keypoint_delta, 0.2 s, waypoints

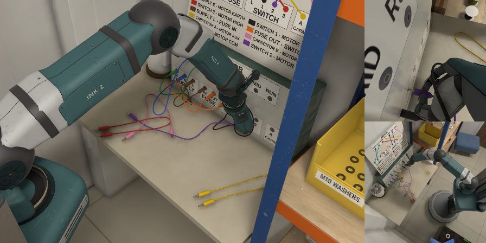R 186 846 887, -3 69 73, 41 67 -62, 1, tips 17 34 107, 20 55 109, 6 45 62. Base. Camera 1717, 1 70 72, 100 -1 0

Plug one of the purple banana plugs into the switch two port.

R500499500504503498500497503t502517491i502485491m500500501 B500500500
